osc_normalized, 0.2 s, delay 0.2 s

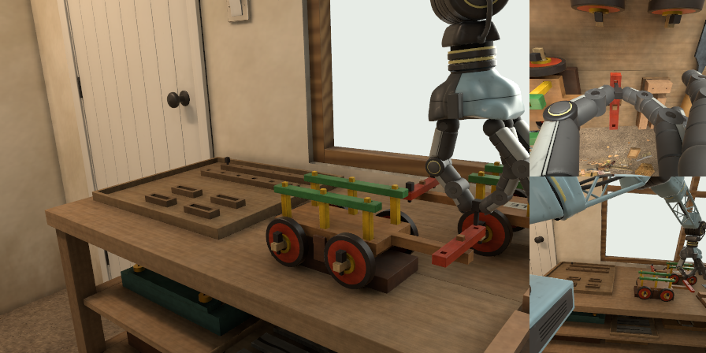R 756 -562 955, 0 -8 -100, 12 -99 8, 6, tips 0 -15 175, 30 95 176, 0 14 177, -30 94 177. Camera 123 -890 1181, 60 76 -26, 77 -63 -6

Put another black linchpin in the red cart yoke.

[0.000, 0.000, -0.030, 0.000, 0.000, 0.000, 1.00, 0.000, 0.000, 0.000, 0.000, 0.000, 0.000, 0.000, 0.000, 0.000, 0.000, 0.000, 0.000]
